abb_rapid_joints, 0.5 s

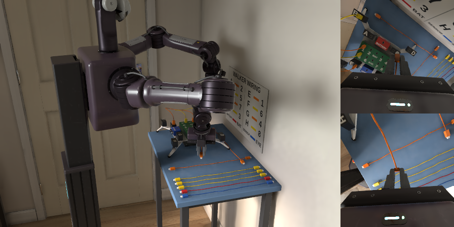R joints 104 55 -122 129 -52 -9 98, 381 -138 106, 14 26 -96, 87 -49 0, 12. L joints 106 19 -107 81 -80 10 -8, 560 90 202, 11 4 -99, 35 -94 0, 12. Torso joints 748. Base. Camera -182 -1215 789, 34 86 -38, 93 -37 -2
T_ROB_R: MoveAbsJ [104.0,55.2,-122.4,129.4,-51.7,-9.4,97.6], vmax, fine, tool0;
T_ROB_R: g_MoveTo 11.9;
T_ROB_L: MoveAbsJ [105.8,19.1,-107.0,81.5,-79.5,9.8,-7.7], vmax, fine, tool0;
T_ROB_L: g_MoveTo 11.8;
Set_torso [748.4];
Set_base [0.0,0.0,0.0];

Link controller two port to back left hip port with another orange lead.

T_ROB_R: MoveAbsJ [107.2,46.4,-114.3,121.8,-48.0,2.8,92.8], vmax, fine, tool0;
T_ROB_R: g_MoveTo 0.0;
T_ROB_L: MoveAbsJ [112.4,20.1,-118.5,76.3,-74.8,29.2,3.2], vmax, fine, tool0;
T_ROB_L: g_MoveTo 0.0;
Set_base [0.0,0.1,0.0];
